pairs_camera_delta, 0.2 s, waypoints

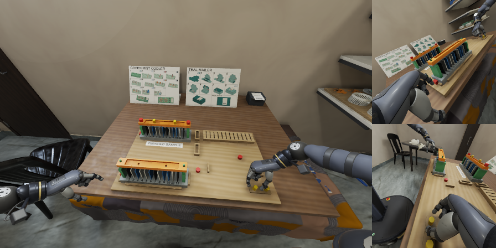R 301 268 585, -14 95 29, -95 -22 25, 21, tips 15 22 125, 15 71 126, 6 44 74, -10 40 66, -21 39 60. L -379 260 547, 42 61 67, -52 77 -38, 47, tips 15 -4 124, 15 -88 126, 6 -43 74, -10 -40 66, -22 -39 59. Base. Head -10 41. Camera 1438, 0 -75 -66

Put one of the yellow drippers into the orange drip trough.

R: position x=+0 y=+2 z=+2 rotation rx=-0.3 ry=+0.6 rz=+0.4 thumb thumb_x=+0 thumb_y=+0 thumb_z=+0 index index_x=+0 index_y=+0 index_z=+0 middle middle_x=+0 middle_y=-1 middle_z=+0 ring ring_x=+1 ring_y=+0 ring_z=-1 little little_x=+1 little_y=+0 little_z=-1 | L: position x=+0 y=+0 z=+0 rotation rx=-0.2 ry=-0.1 rz=-0.2 grip=+1 thumb thumb_x=+0 thumb_y=+1 thumb_z=+0 index index_x=+0 index_y=-1 index_z=+0 middle middle_x=+0 middle_y=+0 middle_z=-1 ring ring_x=+0 ring_y=+0 ring_z=+0 little little_x=+0 little_y=+0 little_z=+0 | base forward=+1 left=+0 turn_left=+0.0 | head pan=+0.5 tilt=+0.0
